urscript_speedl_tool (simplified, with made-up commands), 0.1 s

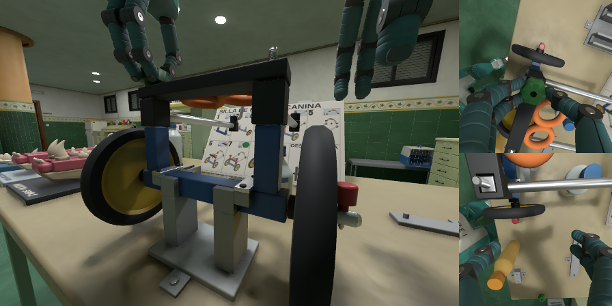R 134 -56 160, -1 100 0, 46 0 89, 102, tips 0 -60 145, 12 59 147, -12 59 147. L -106 -80 235, -2 100 -1, 22 1 97, 25, tips 0 20 145, 12 -23 147, -12 -21 147. Base. Head -8 9. Camera 1077, 0 15 99, 100 0 0

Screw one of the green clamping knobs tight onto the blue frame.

right: speedl(in_tool([0.000, 0.000, 0.000, 0.00, 0.00, 0.00]), a=5)
right: rq_move(48)
right: set_thumb([0.000, 0.000, 0.000])
right: set_index([0.000, 0.000, 0.000])
right: set_middle([0.000, 0.000, 0.000])
left: speedl(in_tool([-0.007, 0.004, -0.001, 0.05, -0.01, 2.08]), a=5)
left: rq_move(235)
left: set_thumb([0.000, 0.000, 0.000])
left: set_index([0.000, 0.000, 0.000])
left: set_middle([0.000, 0.000, 0.000])
set_base([0.000, 0.000, 0.00])
set_head([0.00, 0.00])
